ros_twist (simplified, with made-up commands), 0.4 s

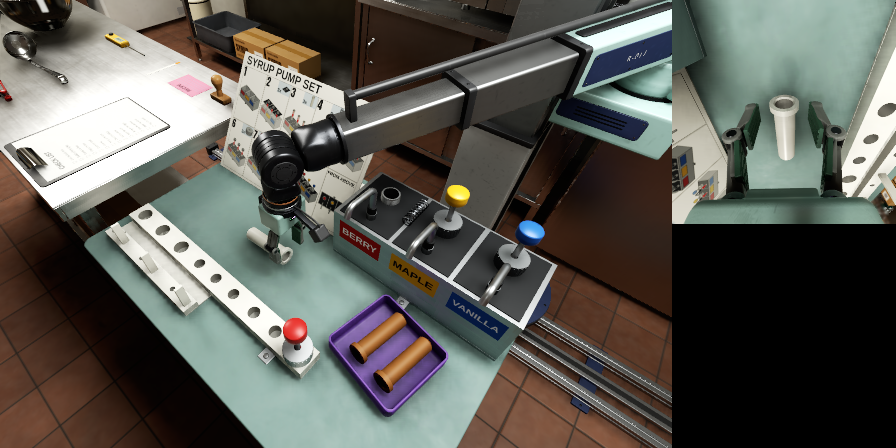R -356 -747 50, -3 0 -100, 2 -100 0, 54. Base. Camera 5 -1039 634, -41 52 -75, 77 64 2

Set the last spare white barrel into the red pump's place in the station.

twist: {linear: {x: 0.000, y: 0.001, z: -0.065}, angular: {x: 0.00, y: 0.00, z: 0.00}}
gripper: {position: 0.054}
cmd_vel: {linear: {x: 0.000, y: 0.000}, angular: {z: 0.000}}
